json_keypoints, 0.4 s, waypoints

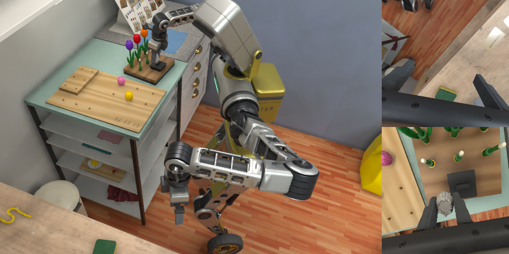R 325 -422 118, 15 -8 -98, -51 -86 0, 28. L 291 431 234, 0 0 -100, 0 100 0, 110. Base. Camera 342 888 1056, -11 -67 -74, -99 11 5
{"right": {"points": [307.1, -412.3, 235.9, 337.4, -401.8, 117.8, 313.0, -442.9, 117.6]}, "left": {"points": [290.6, 430.7, 354.4, 290.7, 495.8, 234.4, 290.8, 365.8, 234.3]}, "base": [0.0, 0.0, 0.000]}

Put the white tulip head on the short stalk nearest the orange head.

{"right": {"points": [295.7, -502.8, 255.8, 325.7, -494.3, 137.6, 300.2, -533.7, 137.6]}, "left": {"points": [290.6, 430.6, 354.4, 290.7, 495.8, 234.5, 290.8, 365.8, 234.4]}, "base": [0.2, 0.0, 0.000]}
